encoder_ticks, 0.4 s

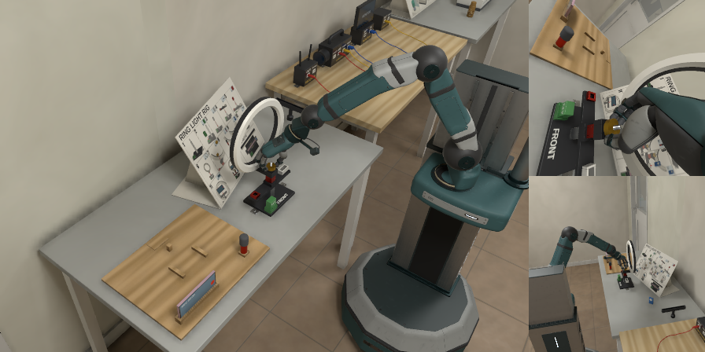R joints 58 25 105 10 -24, 375 -505 140, -16 -20 -97, 77 -63 0, 24, tips 12 26 124, 22 65 125, 4 64 125. Torso joints 519. Base. Camera 1395 180 1148, -62 -43 -65, -59 80 3
2709,2335,3240,2166,1777,24,12,26,124,22,65,125,4,64,125,519,0,0,2048

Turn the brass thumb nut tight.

2722,2341,3221,2201,1954,9,21,59,111,20,45,118,4,55,121,519,0,0,2048
